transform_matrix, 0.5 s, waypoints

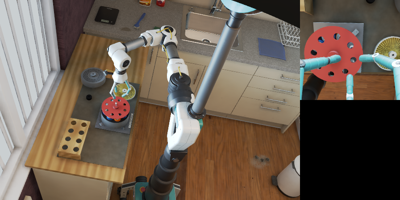R 318 -354 190, 1 0 -100, -63 -78 0, 46, tips 0 -29 199, 25 15 199, -25 14 199. Base. Camera 387 827 1610, -14 -62 -77, -99 5 14
matrix: 0.780 -0.626 0.005 0.318 -0.626 -0.780 -0.003 -0.354 0.006 -0.001 -1.000 0.190; gripper: 0.046; thumb: 0.000 -0.029 0.199; index: 0.025 0.015 0.199; middle: -0.025 0.014 0.199
base: 0.000 0.000 0.000

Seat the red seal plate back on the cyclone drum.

matrix: 0.782 -0.623 0.003 0.326 -0.623 -0.782 -0.002 -0.306 0.004 0.000 -1.000 0.185; middle: -0.026 0.014 0.199
